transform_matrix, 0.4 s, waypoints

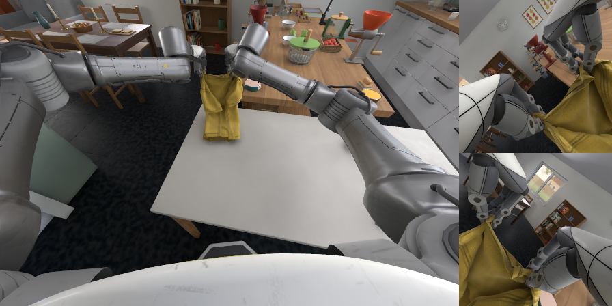R 843 -77 1075, 33 0 -94, 88 34 31, 1, tips 17 40 136, 25 56 136, 7 57 137, -11 51 132. L 842 59 1076, 33 0 -94, -89 34 -31, 0, tips 17 -43 135, 27 -57 137, 6 -48 133, -11 -51 132. Base. Camera 132 -6 1411, 60 -5 -80, -9 -100 0
right matrix: -0.326 0.885 0.333 0.843 0.939 0.345 0.004 -0.077 -0.111 0.314 -0.943 1.075; gripper: 0.001; thumb: 0.017 0.040 0.136; index: 0.025 0.056 0.136; middle: 0.007 0.057 0.137; ring: -0.011 0.051 0.132
left matrix: -0.325 -0.885 0.333 0.842 -0.939 0.343 -0.004 0.059 -0.111 -0.314 -0.943 1.076; gripper: 0.000; thumb: 0.017 -0.043 0.135; index: 0.027 -0.057 0.137; middle: 0.006 -0.048 0.133; ring: -0.011 -0.051 0.132
base: 0.000 0.000 0.000

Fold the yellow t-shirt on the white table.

right matrix: -0.323 0.879 0.350 0.850 0.939 0.344 0.003 -0.074 -0.117 0.329 -0.937 1.110; gripper: 0.000; thumb: 0.020 0.066 0.127; index: 0.022 0.041 0.130; middle: 0.006 0.048 0.132
left matrix: -0.317 -0.880 0.353 0.849 -0.940 0.340 0.003 0.063 -0.123 -0.331 -0.936 1.110; thumb: 0.020 -0.065 0.126; index: 0.022 -0.041 0.130; middle: 0.006 -0.046 0.132
